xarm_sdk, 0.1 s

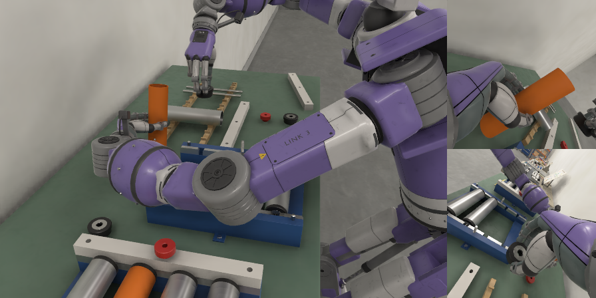R 479 -109 991, -2 9 -100, 2 100 9, 40, tips 15 19 124, 24 73 125, 7 75 125, -10 42 56. L 586 -26 919, -51 -84 -18, -86 51 7, 42, tips 15 -18 124, 21 -75 125, 4 -75 125, -13 -75 121. Base. Camera 244 773 1345, 18 -84 -51, -98 -21 1
right.set_servo_cartesian([478.8, -109.5, 991.4, 174.8, -1.1, 178.7])
right.set_gripper_position(354)
right.move_thumb(15.4, 19.1, 124.3)
right.move_index(24.1, 73.4, 125.4)
right.move_middle(6.6, 74.7, 125.0)
right.move_ring(-10.0, 42.3, 56.2)
left.set_servo_cartesian([586.0, -26.4, 918.6, 157.4, -79.1, -98.3])
left.set_gripper_position(369)
left.move_thumb(14.8, -18.1, 124.4)
left.move_index(21.4, -74.5, 125.4)
left.move_middle(3.7, -75.0, 125.2)
left.move_ring(-12.7, -75.1, 121.3)
base.move(0.0, 0.0, 0.0)

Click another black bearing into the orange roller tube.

right.set_servo_cartesian([523.2, -91.3, 1019.9, 173.2, -1.4, 172.3])
right.set_gripper_position(223)
right.move_thumb(16.5, 39.3, 120.2)
right.move_index(22.8, 63.2, 123.4)
right.move_middle(6.3, 64.4, 122.5)
right.move_ring(-9.9, 41.9, 57.0)
left.set_servo_cartesian([585.6, -25.5, 899.9, 151.5, -80.1, -91.9])
left.set_gripper_position(240)
left.move_thumb(15.9, -41.4, 119.3)
left.move_index(20.8, -61.2, 122.2)
left.move_middle(3.9, -67.6, 123.2)
left.move_ring(-12.5, -71.9, 120.7)
base.move(-0.1, -0.2, 0.0)
